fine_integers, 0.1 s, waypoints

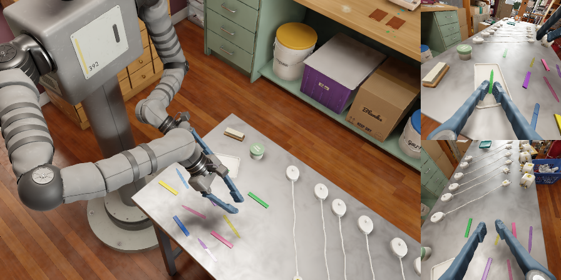R 642 -73 113, 66 13 -74, 18 -98 -1, 22. L 450 53 25, 86 14 -50, 16 -99 -1, 8. Camera 873 -501 1072, -36 48 -80, 80 60 0
64204,-7331,11334,-28526,-2540,-11037,2212,45022,5283,2464,-26416,-2027,-15289,767

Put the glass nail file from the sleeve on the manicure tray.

63169,-9425,12554,-28148,-3155,-11514,2212,45085,5353,2378,-26527,-1926,-15283,686
